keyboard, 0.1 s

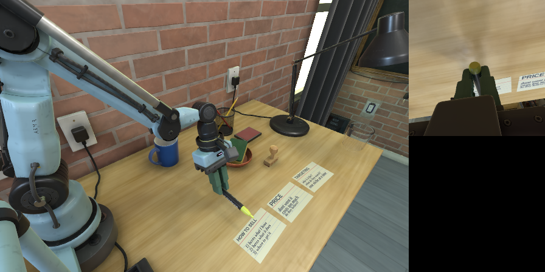R 44 423 361, 21 95 -23, 76 -1 65, 14. Camera 1384, 0 58 82, 100 0 0

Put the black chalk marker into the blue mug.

> a9 r21 w9 i3 e1 x14
